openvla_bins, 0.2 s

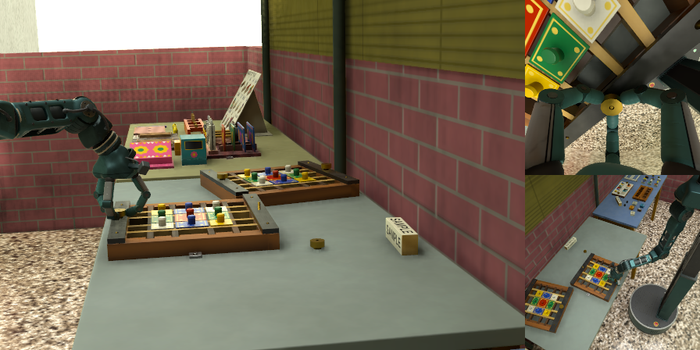R -316 94 1650, 3 98 19, -93 10 -36, 26, tips 0 -23 137, 18 11 137, -18 10 137. Base. Camera 438, -3 -98 -19

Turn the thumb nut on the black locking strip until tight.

128 128 128 128 126 128 20 128 130 126 127 128 126 130 127 126 128 128 128
